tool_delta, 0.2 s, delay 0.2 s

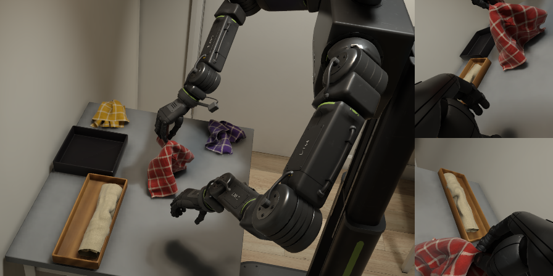R -11 944 1151, -4 100 -3, -87 -5 -49, 0, tips 14 39 102, 18 50 105, 3 48 104, -11 45 102, -24 47 92. L 61 998 906, -5 100 4, 79 6 -61, 36, tips 12 -15 104, 18 -64 105, 3 -64 105, -11 -64 102, -23 -66 92. Base. Camera 1111, 7 63 77, 99 -11 0

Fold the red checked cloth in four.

R478518495497497541500t502515492i499488495m500497499r500501500l500500500 L500500500t500500500i500500500m500500500r500500500l500500500
